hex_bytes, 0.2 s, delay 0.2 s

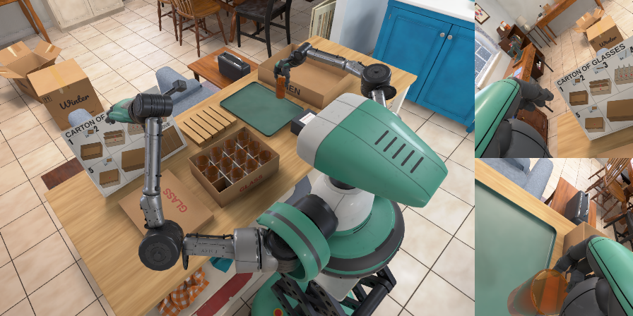R 163 873 1238, 0 100 0, -57 0 82, 32, tips 15 14 124, 15 78 125, 6 44 69, -10 40 61, -21 40 55. L -315 574 627, -21 96 17, 76 27 -58, 96, tips 15 12 123, 21 -106 124, 4 -106 125, -13 -107 122, -28 -104 102. Base. Camera 1029, -4 75 66, 100 5 0

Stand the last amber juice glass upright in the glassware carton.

9E66E679F81D7F68CFD3E8008008008008008008008017E180180C7F17FC80D7ED800800800800800800000800800800800800800800800800800800800800800800800800800
